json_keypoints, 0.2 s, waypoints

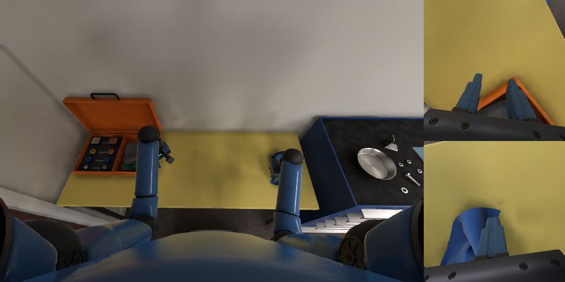R 415 -316 49, 0 0 -100, -1 100 0, 0. L 467 232 128, 0 -1 -100, -64 77 0, 42. Base. Head 0 57. Camera 100 0 887, 54 0 -84, 0 -100 0
{"right": {"points": [415.2, -316.0, 168.6, 415.5, -326.5, 48.7, 415.3, -306.5, 48.6]}, "left": {"points": [467.4, 232.4, 247.9, 447.7, 255.4, 127.7, 487.1, 208.1, 128.0]}, "base": [0.0, 0.0, 0.000], "head": [0.000, 1.001]}

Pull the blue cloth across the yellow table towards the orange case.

{"right": {"points": [415.5, -317.4, 155.7, 416.2, -327.6, 35.7, 416.0, -307.6, 35.7]}, "left": {"points": [467.2, 232.3, 247.9, 447.6, 255.3, 127.8, 487.0, 208.1, 128.0]}, "base": [0.0, 0.1, 0.000]}
